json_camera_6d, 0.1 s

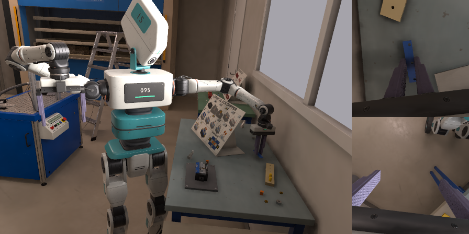R -428 14 946, -6 94 33, 90 -10 42, 128. L 477 204 1425, -6 94 33, -99 -1 -16, 17. Base. Camera 678, 6 -94 -33
{"right": {"position": [-0.428, 0.014, 0.946], "rotation": [-0.427, -0.325, 0.844, 0.903, -0.096, 0.420], "gripper": 0.128}, "left": {"position": [0.477, 0.204, 1.425], "rotation": [0.147, 0.335, -0.931, -0.987, -0.005, -0.158], "gripper": 0.017}, "base": [0.000, 0.000, 0.000]}

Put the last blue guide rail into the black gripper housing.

{"right": {"position": [-0.429, 0.014, 0.946], "rotation": [-0.427, -0.325, 0.844, 0.903, -0.096, 0.420], "gripper": 0.128}, "left": {"position": [0.452, 0.165, 1.391], "rotation": [-0.131, 0.321, -0.938, -0.990, -0.099, 0.104], "gripper": 0.000}, "base": [0.000, 0.000, 0.000]}
